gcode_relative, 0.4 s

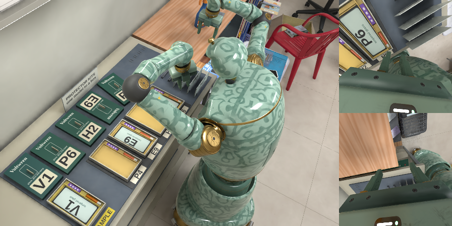R 421 -397 973, 0 0 -100, -100 -2 0, 75. L 352 -24 955, -11 -19 -98, -63 -74 22, 26. Base. Camera 37 846 1898, 24 -58 -78, -86 -50 11

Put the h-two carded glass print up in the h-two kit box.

T2 G91 G1 X-15.6 Y-32.1 Z17.7 A4.0 B-1.6 C-15.2 S26.5
